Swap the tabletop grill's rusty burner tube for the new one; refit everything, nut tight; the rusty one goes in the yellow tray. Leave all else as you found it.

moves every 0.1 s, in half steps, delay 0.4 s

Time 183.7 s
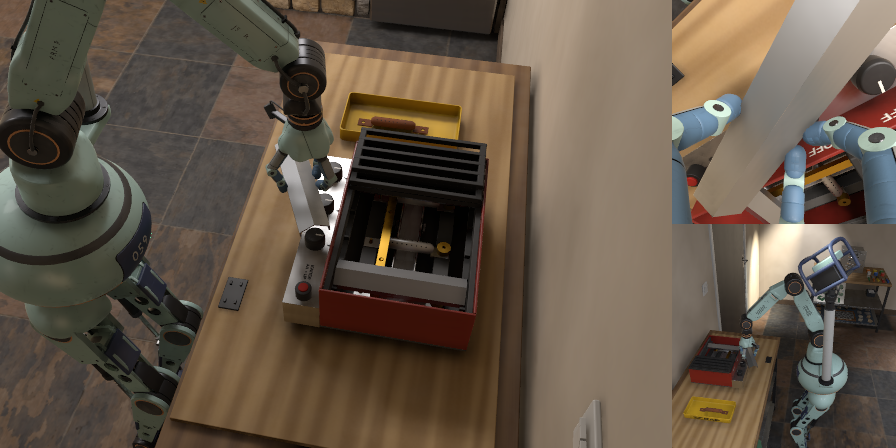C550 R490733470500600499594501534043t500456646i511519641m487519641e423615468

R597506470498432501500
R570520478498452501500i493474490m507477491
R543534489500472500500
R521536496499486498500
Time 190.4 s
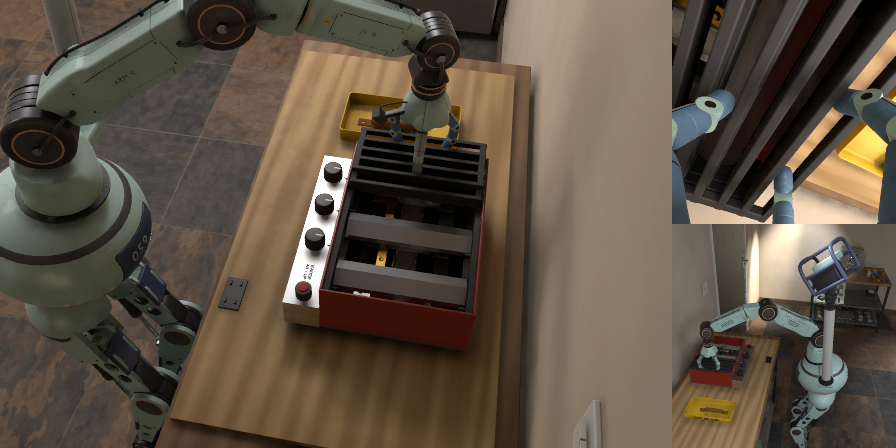C550 R540736492501600501519499598085t500450647i544525646m456525647e457648478

Rt500507500i492497500m507496499
Rt500518498i478489497m520489496
Rt500528494i467482491m532482490
Rt500529492i469480489m531480489
Rt500535490i475478489m525478489
Rt500534490i483477491m516477491
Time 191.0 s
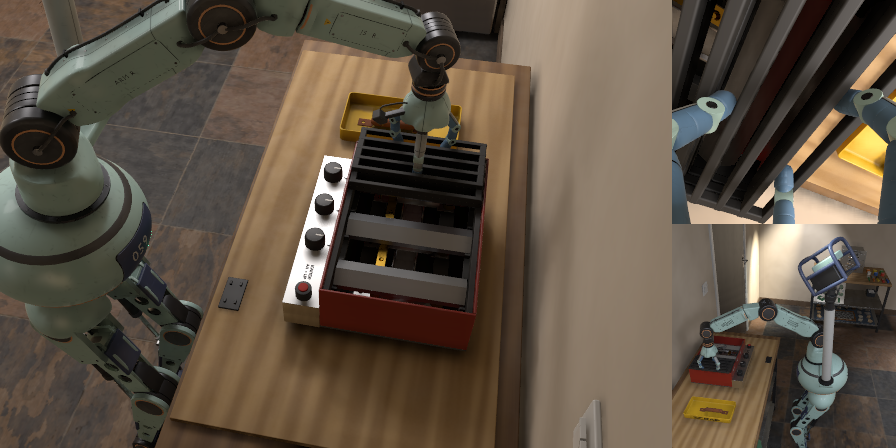C550 R540736492500600501519499598081t500451647i543524646m459524646e457648478

Rt500533491i484476491m515476492
Ri485475491m514475492
R500498500
R500488500i487475492m512475492
R499478498
R499468496i488474492m511474492
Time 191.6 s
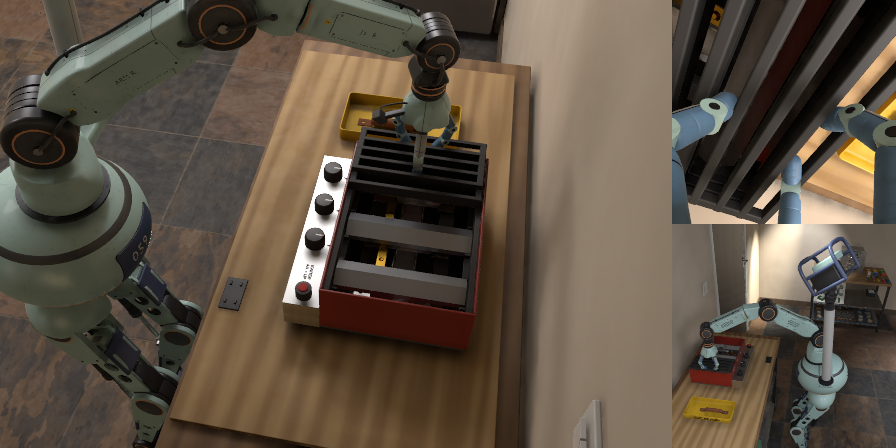C550 R540736492501600500519500598062t500452647i527523645m474523645e457648479

R497468481500500500500
R492472462i490474492m509474492
R486484435
R480490408t500535490i492474492m508474492
R478494390498500501500m507474492
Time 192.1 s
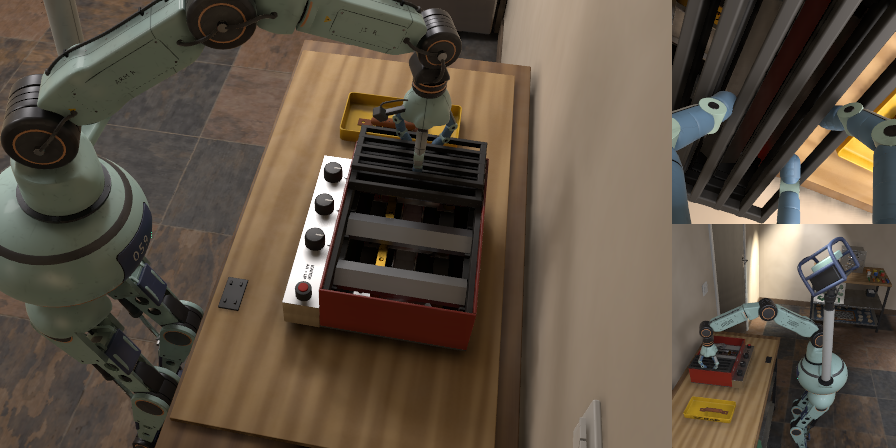C550 R540733491500600501519499598062t500451647i528521645m474521645e456646478

R476494379i493474492m506474493
R475494378
R475492378497500499500
R475494382
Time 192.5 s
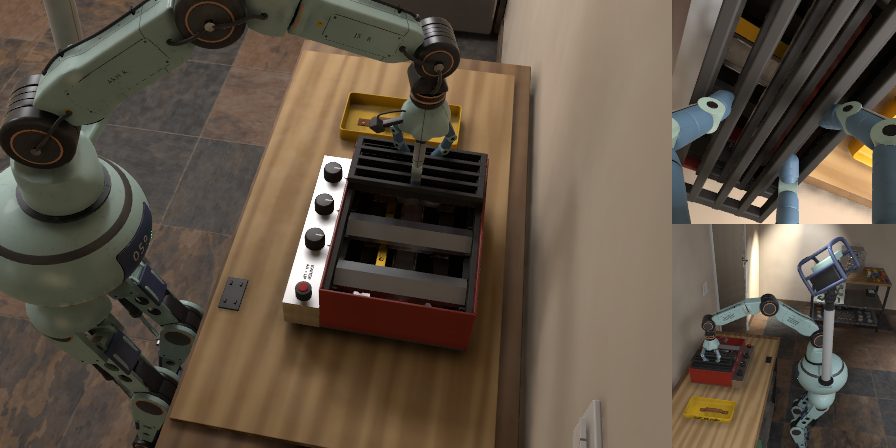C550 R537731475500600501519499598063t500450647i528520645m473520645e453641469

R476496391
R482502407
R486510428
R491516458
